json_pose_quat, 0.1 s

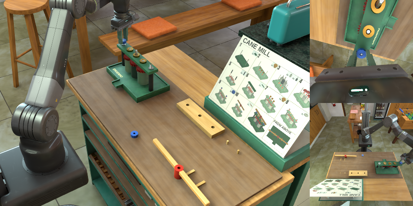R 612 395 177, -1 0 -100, -92 -38 1, 27. Base. Camera -90 -961 1019, 43 65 -63, 84 -54 1
{"arm": {"position": [0.612, 0.395, 0.177], "rotation": [0.002, 0.832, -0.555, -0.004], "gripper": 0.027}, "base": [0.000, 0.000, 0.000]}

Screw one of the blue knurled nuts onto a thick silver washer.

{"arm": {"position": [0.611, 0.395, 0.174], "rotation": [-0.001, 0.802, -0.598, -0.003], "gripper": 0.000}}
